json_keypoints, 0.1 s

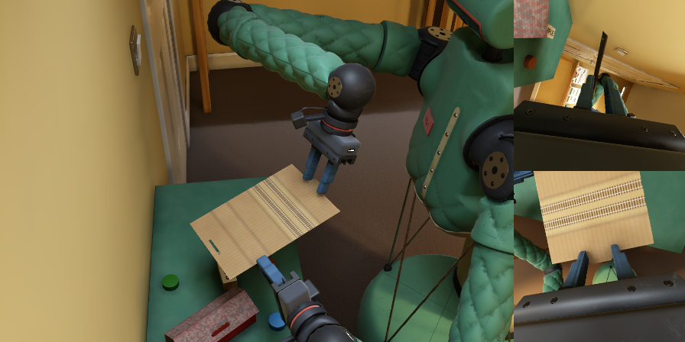R 495 206 215, 32 13 -94, 37 -93 0, 38. L 624 371 170, 37 -93 0, 17 7 98, 18. Camera 719 1082 1008, -9 -76 -65, -99 15 -3
{"right": {"points": [456.9, 190.8, 328.3, 483.8, 232.9, 215.4, 505.7, 178.7, 215.5]}, "left": {"points": [579.7, 482.9, 169.2, 627.1, 372.8, 188.4, 620.8, 370.1, 151.0]}}

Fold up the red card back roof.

{"right": {"points": [457.2, 190.5, 328.2, 486.0, 228.0, 215.3, 504.2, 183.0, 215.4]}, "left": {"points": [587.4, 463.1, 167.8, 636.0, 353.4, 186.6, 629.3, 350.6, 149.3]}}
